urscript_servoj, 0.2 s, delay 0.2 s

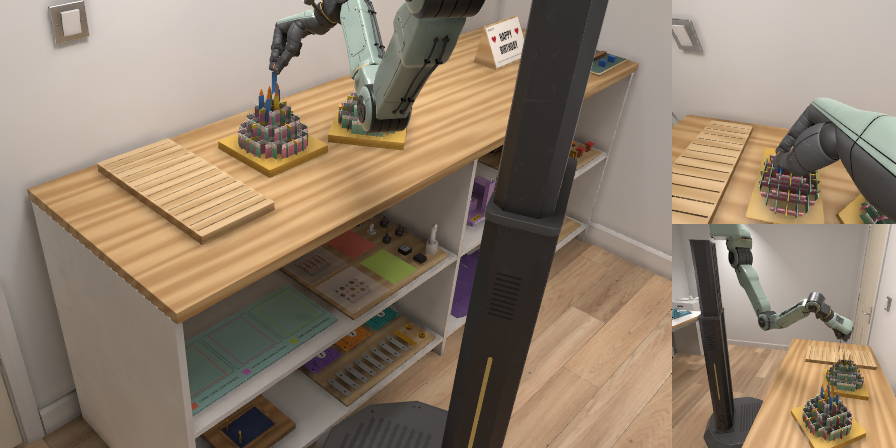R joints 55 31 91 38 -93 0, 569 -398 264, 25 45 -86, 85 -52 -2, 0, tips 20 45 149, 23 61 150, 8 53 80, -13 50 72. Torso joints 737. Base. Camera -168 1098 914, 29 -78 -56, -93 -37 4
servoj([0.9569, 0.5414, 1.5949, 0.6571, -1.6250, -0.0054])
rq_move(255)
set_thumb([0.020, 0.045, 0.149])
set_index([0.023, 0.061, 0.150])
set_middle([0.008, 0.053, 0.080])
set_ring([-0.013, 0.050, 0.072])
set_torso([0.737])
set_base([0.000, 0.000, 0.0000])

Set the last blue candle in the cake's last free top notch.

servoj([1.0134, 0.6489, 1.3246, 0.6840, -1.5319, -0.1497])
rq_move(254)
set_thumb([0.020, 0.052, 0.147])
set_index([0.023, 0.059, 0.149])
set_base([0.000, 0.000, 0.0001])
